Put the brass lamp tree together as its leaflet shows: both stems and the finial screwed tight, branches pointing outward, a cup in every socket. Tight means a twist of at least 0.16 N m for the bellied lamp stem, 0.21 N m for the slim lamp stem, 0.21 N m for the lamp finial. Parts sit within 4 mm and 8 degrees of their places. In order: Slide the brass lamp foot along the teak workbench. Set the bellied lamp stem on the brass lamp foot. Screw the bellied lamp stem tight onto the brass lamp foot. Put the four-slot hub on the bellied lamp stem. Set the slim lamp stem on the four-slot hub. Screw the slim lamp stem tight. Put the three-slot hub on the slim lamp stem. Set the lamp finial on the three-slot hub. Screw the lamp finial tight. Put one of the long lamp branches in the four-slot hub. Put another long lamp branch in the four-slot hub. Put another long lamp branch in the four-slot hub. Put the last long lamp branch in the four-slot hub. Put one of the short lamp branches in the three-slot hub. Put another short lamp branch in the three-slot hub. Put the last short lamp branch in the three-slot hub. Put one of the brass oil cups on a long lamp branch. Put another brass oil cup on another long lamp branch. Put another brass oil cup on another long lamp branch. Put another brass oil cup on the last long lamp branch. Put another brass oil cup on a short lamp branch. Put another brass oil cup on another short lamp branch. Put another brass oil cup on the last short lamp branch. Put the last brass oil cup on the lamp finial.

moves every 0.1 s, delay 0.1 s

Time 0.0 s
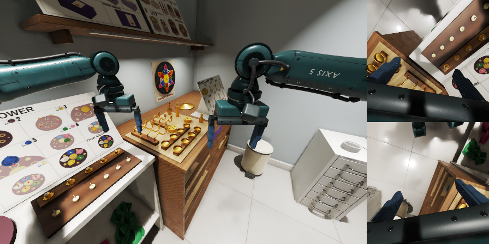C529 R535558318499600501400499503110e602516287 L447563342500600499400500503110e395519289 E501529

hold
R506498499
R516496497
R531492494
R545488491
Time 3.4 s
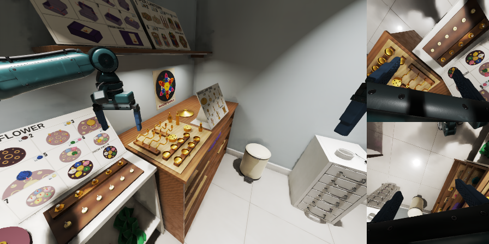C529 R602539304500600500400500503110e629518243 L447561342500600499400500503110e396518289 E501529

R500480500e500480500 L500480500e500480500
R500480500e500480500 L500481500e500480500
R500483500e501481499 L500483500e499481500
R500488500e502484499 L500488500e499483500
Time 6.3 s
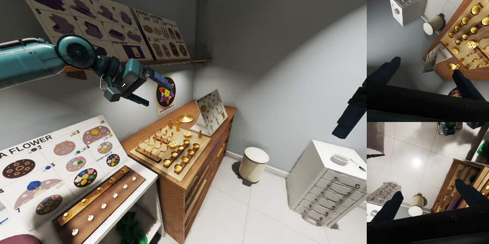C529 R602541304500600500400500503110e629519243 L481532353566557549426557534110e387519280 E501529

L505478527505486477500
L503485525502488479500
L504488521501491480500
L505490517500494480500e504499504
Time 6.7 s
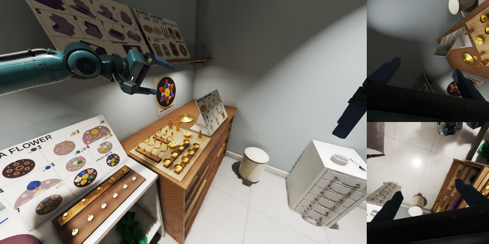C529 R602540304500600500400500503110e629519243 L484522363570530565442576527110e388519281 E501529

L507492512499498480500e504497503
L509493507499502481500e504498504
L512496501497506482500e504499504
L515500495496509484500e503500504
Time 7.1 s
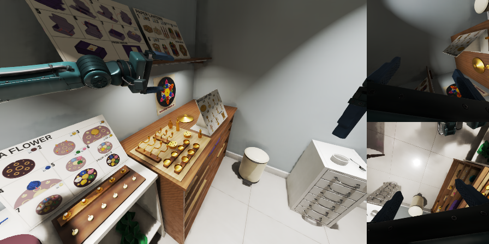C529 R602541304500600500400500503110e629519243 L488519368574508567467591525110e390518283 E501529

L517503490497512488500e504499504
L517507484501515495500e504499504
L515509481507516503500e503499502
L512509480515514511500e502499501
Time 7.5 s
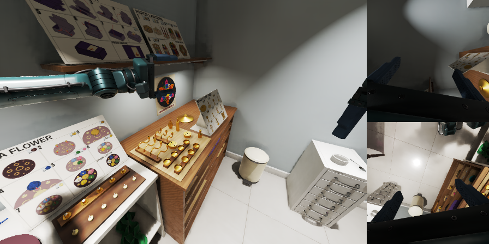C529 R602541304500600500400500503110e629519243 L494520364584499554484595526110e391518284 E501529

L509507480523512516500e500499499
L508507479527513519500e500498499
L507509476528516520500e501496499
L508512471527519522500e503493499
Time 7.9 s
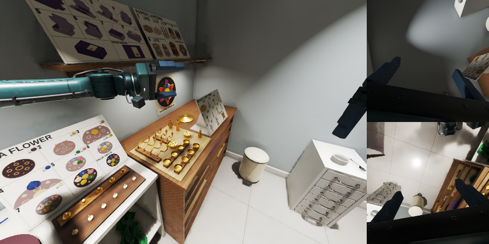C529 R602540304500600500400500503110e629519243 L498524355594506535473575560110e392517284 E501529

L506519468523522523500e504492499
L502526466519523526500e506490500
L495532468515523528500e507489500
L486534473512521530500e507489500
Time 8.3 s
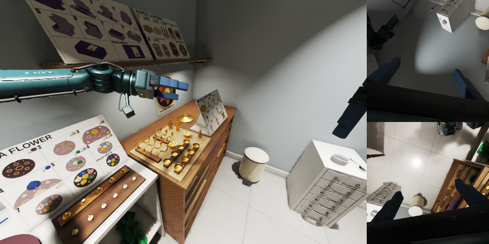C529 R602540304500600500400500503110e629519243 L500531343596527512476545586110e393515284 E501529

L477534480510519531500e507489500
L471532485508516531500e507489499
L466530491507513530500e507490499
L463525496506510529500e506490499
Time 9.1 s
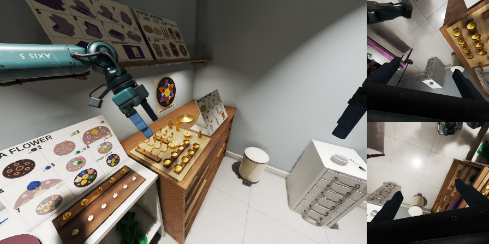C529 R602541304500600500400500503110e629520243 L473554333540591494492510599110e398506283 E501529

L467502504503501520500e505494499
L471499504503500518500e504495499
L474498504502500515500e503496499
L479497503502500512500e502496499
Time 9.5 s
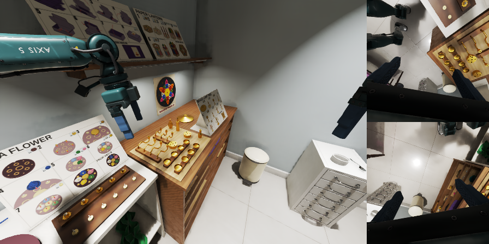C529 R602540304500600500400500503110e629519243 L461554335516599498492504600110e399504282 E501529

L484498502501499510500e502497499
L489498501501499507500
L494499501
L497499500500500502500
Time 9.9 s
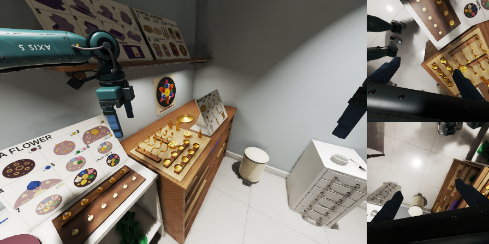C529 R602540304500600500400500503110e629519243 L454553336501600500491500600110e400503282 E501529

L499500500
hold
hold
hold
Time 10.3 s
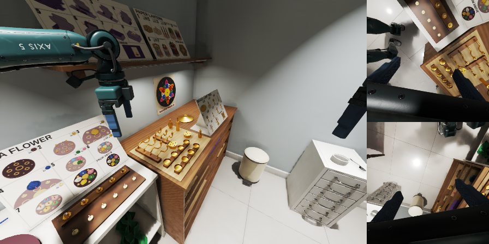C529 R602540304500600500400500503110e629519243 L453553336500600500491500600110e400503282 E501529

B502498500
B506494501
B510490502
B515485503
B519481503
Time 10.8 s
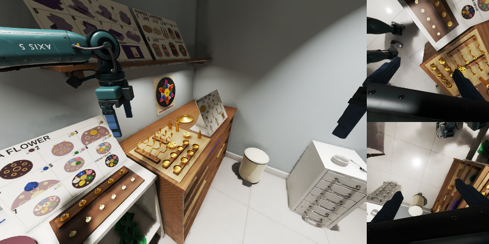C529 R602540304500600500400500503110e630519243 L453553336500600500491500600110e401503282 E501529

B523477503
B527474504
B531470505
B533468506
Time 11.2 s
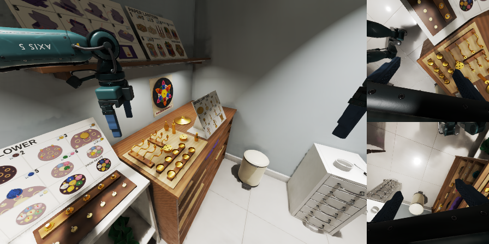C529 R602540304500600500400500503110e630519243 L453553336500600500491500600110e401503282 E501529

B536465506
B537464506
B539462506
B540461506
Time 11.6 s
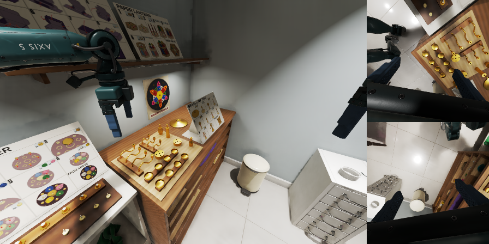C529 R602540304500600500400500503110e629519243 L453553336500600500491500600110e400503282 E501529

B540461507
B539461507
B539462507
B539462506
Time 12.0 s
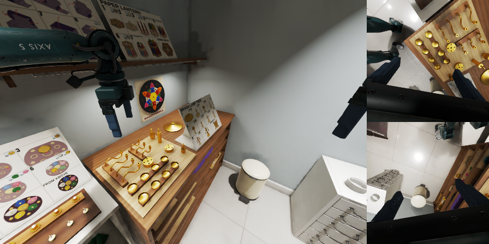C529 R602540304500600500400500503110e629519243 L453553336500600500491500600110e400503282 E501529

B536465505
B534467505
B531470505
B528472505
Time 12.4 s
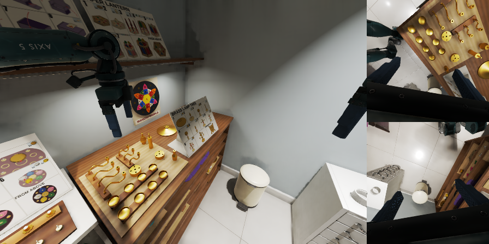C529 R602540304500600500400500503110e629519243 L453553336500600500491500600110e400503282 E501529

B524476504
B521479504
B517484503
B513488502
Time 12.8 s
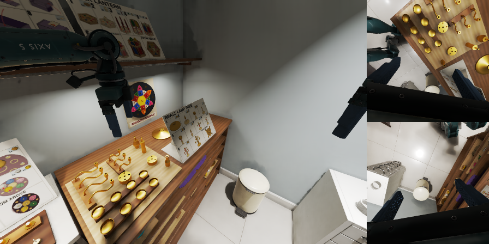C529 R602540304500600500400500503110e629519243 L453553336500600500491500600110e400503282 E501529

B508493501
B503496501
B504497501
B509493501
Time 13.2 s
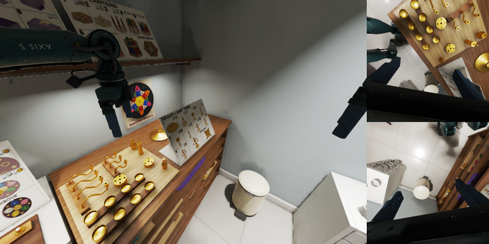C529 R602540304500600500400500503110e629519243 L453553336500600500491500600110e400503282 E501529

B518488502
B525482504
B532478505
B537474506
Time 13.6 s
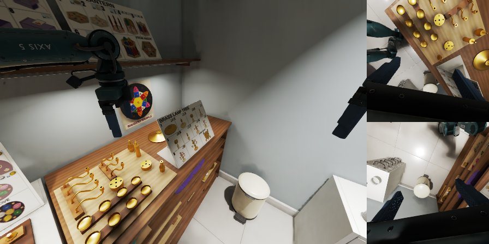C529 R602540304500600500400500503110e630519243 L453553336500600500491500600110e400503282 E501529

B543470506
B547466507
B551464507
B552464508
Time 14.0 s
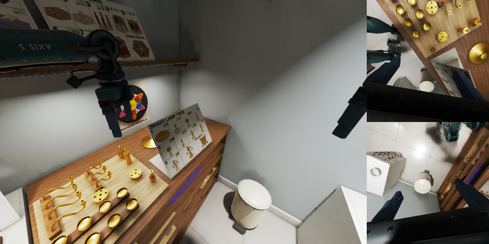C529 R602540304500600500400500503110e631519246 L453553336500600500491500600110e402503284 E501529

B554463508
B554463508
B554462508
B551464508
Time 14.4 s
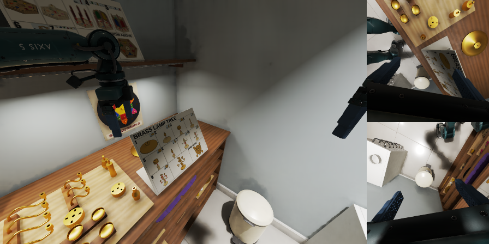C529 R602540304500600500400500503110e630519243 L453553336500600500491500600110e401503282 E501529

B549466508
B545469507
B540472506
B534476505
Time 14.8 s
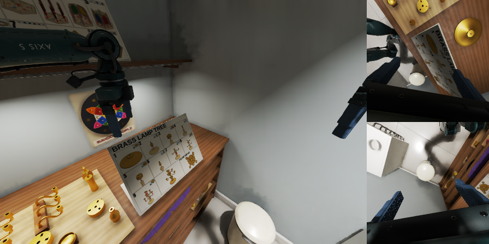C529 R602540304500600500400500503110e629519243 L453553336500600500491500600110e400503282 E501529

B529480504
B522484503
B515489503
B507495502
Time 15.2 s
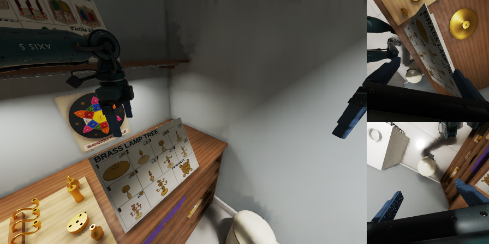C529 R602540304500600499400500503110e629519243 L453553336500600500491500600110e400503282 E501529

hold
hold
hold
hold
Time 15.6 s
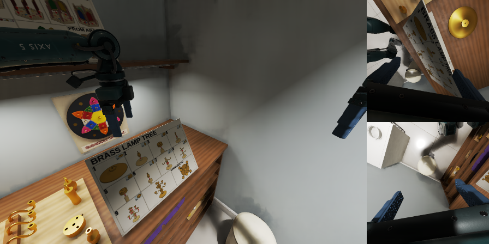C529 R602540304500600500400500503110e630519243 L453553336500600500491500600110e401503282 E501529

hold
hold
L492500509501497499500
L484500519502494497460
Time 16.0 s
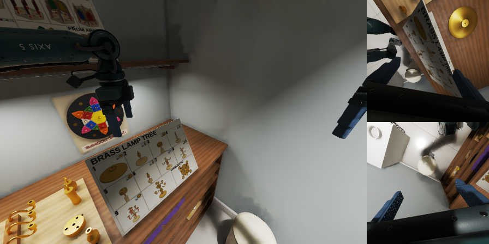C529 R602540304500600500400500503110e629519243 L453553336500600500491500600110e400503282 E501529

L473500532503489495460
L466502541503486494460
L465508542503486494460
L468518538503488494460
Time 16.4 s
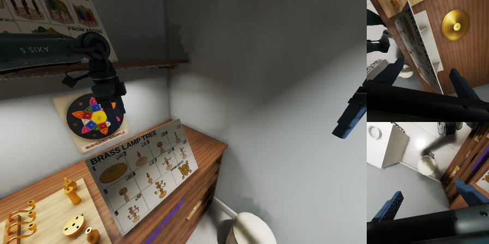C529 R602540304500600500400500503110e629519243 L443553348505600504476498597091e399506283 E501529

L473530531503489495460
L476541526503491495461
L480550522502492496500
L482554519502493497500
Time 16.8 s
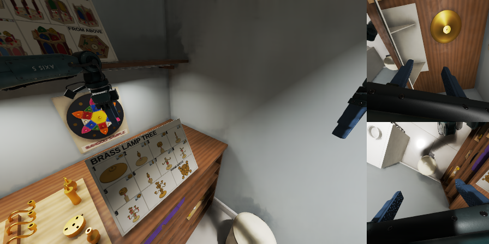C529 R602540304500600500400500503110e629519243 L431565361512599508461497592055e396514287 E501529

L484556518501494497500
L483555518501494497500e500525510
L483555518501493497500e503525511
L483556518502493497500e504528512
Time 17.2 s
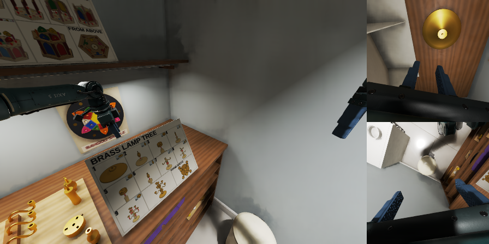C529 R602540304500600500400500503110e629519243 L424588369516598511452498588034e395525291 E501529

L483555518502494496500
L484553518501494496500
L487543514501495497500
L491530510501496498500
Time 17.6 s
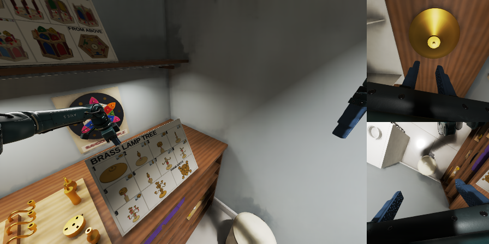C529 R602540304500600500400500503110e629519243 L416614377520597514443500582034e399542297 E501529

L496515506
L499505502
hold
hold
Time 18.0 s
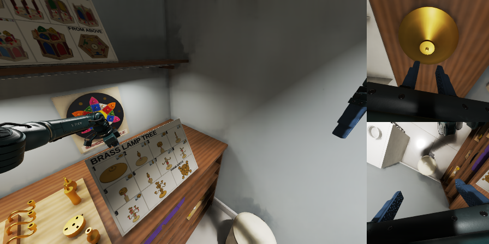C529 R602540304500600500400500503110e629519243 L414620379521597515441500581034e401545298 E501529

hold
hold
L500506499
L500513497
L500521495
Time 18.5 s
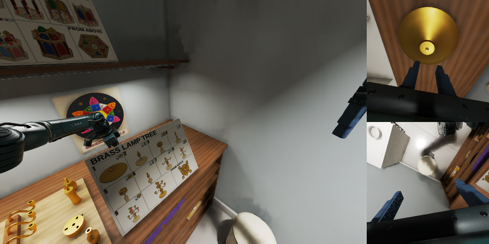C529 R602540304500600500400500503110e629519243 L414620379521597515441500581034e400545298 E501529

L500524495
L500523496
L500518498
L500512500
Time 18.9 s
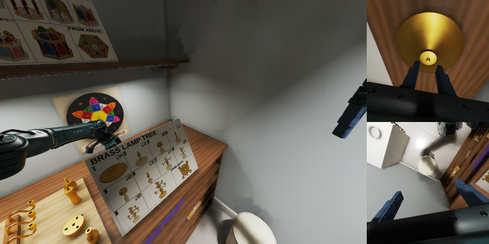C529 R602540304500600500400500503110e629519243 L414630377521597515441500581034e400550298 E501529

L500508500
L501504500
hold
L500501500
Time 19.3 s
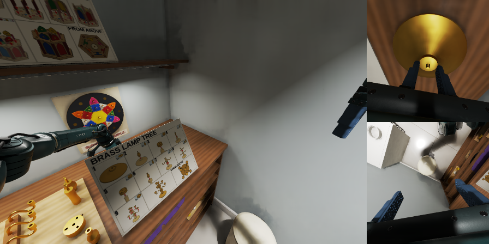C529 R602540304500600500400500503110e629519243 L414633377521597515441500581034e401551299 E501529

hold
L500501500500500500466
hold
hold
hold
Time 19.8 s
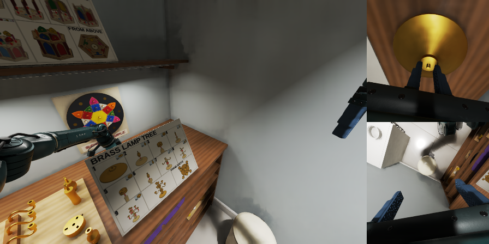C529 R602540304500600500400500503110e629519243 L414633377521597515441500581020e401551299 E501529

hold
hold
hold
L498501498
L497501495
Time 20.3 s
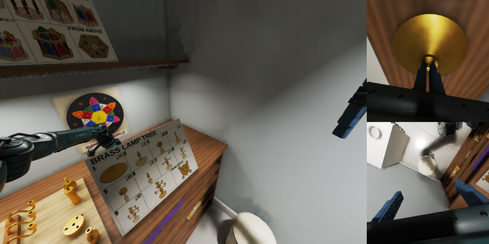C529 R602540304500600500400500503110e629519243 L414633377521597515441500581007e401551299 E501529

L494501489
L490501482
L486502472
L482502466
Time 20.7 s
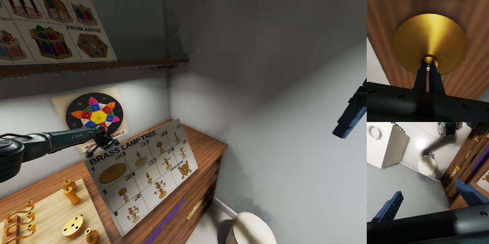C529 R602540304500600499400500503110e629519243 L413633374522596517441499581007e397550295 E501529

L481502465
L481502466
L484502470
L488502477
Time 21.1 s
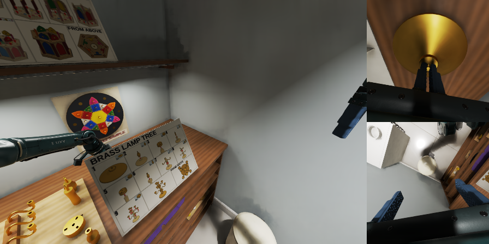C529 R602540304500600500400500503110e629519243 L407633363522596517441499581007e386546286 E501529

L492502486
hold
hold
hold
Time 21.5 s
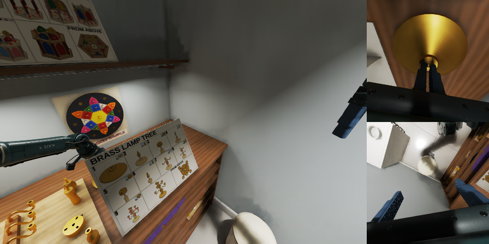C529 R602540304500600500400500503110e629519243 L405633358522596517441499581007e383545283 E501529

L497502495498500501523
L498501496
L499501498
L501499502
L502491502
